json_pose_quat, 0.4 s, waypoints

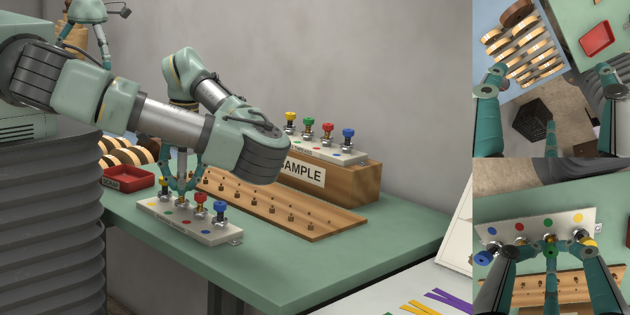R 347 -189 68, -1 0 -100, 63 78 0, 17, tips 0 -17 146, 14 8 146, -14 9 146. L 382 232 260, 0 0 -100, 0 -100 0, 142, tips 0 82 147, 71 -41 147, -71 -41 147. Base. Camera -494 -1268 559, 64 70 -30, 75 -66 4
{"right": {"position": [0.347, -0.189, 0.068], "rotation": [0.003, -0.334, -0.943, 0.000], "gripper": 0.017, "thumb": [0.000, -0.017, 0.146], "index": [0.014, 0.008, 0.146], "middle": [-0.014, 0.009, 0.146]}, "left": {"position": [0.382, 0.232, 0.260], "rotation": [0.000, -1.000, -0.001, 0.001], "gripper": 0.142, "thumb": [0.000, 0.082, 0.147], "index": [0.071, -0.041, 0.147], "middle": [-0.071, -0.041, 0.147]}, "base": [0.000, 0.000, 0.000]}

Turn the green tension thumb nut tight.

{"right": {"rotation": [0.004, -0.219, -0.976, 0.000], "gripper": 0.018, "thumb": [0.000, -0.018, 0.146], "index": [0.015, 0.009, 0.146], "middle": [-0.015, 0.010, 0.146]}, "left": {"position": [0.382, 0.231, 0.260]}}
